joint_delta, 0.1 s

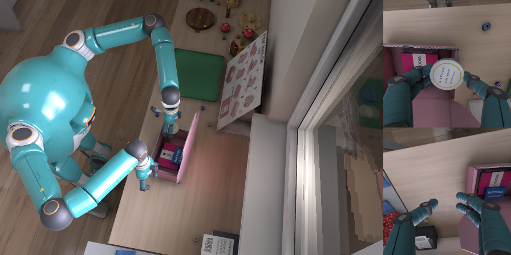R joints 108 71 -76 112 95 -85 -23, 487 -187 977, 13 0 -99, 3 100 1, 34, tips 0 -26 145, 12 25 147, -12 25 146. L joints 123 50 -99 97 108 -73 -25, 494 82 934, 0 1 -100, 3 100 1, 54, tips 0 37 145, 12 -34 146, -12 -34 146. Torso joints 434. Base. Camera 725 -656 2234, -10 50 -86, 97 24 3

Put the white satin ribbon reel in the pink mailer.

R497498499499499502500499t500500500i500501500m500500500 L503413509453507506540485t500489498i500509499m500509499 T501 B500500500
